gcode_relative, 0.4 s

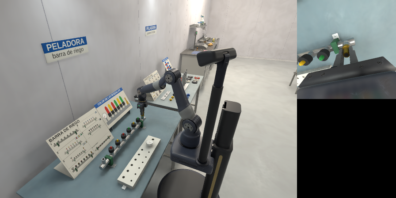R 516 -101 125, 2 0 -100, 0 -100 0, 19. Base. Camera -69 985 925, 38 -80 -47, -90 -43 -1

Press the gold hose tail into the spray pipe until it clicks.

G91 G1 X0.4 Y0.0 Z1.4 A0.0 B0.0 C0.0 S8.8
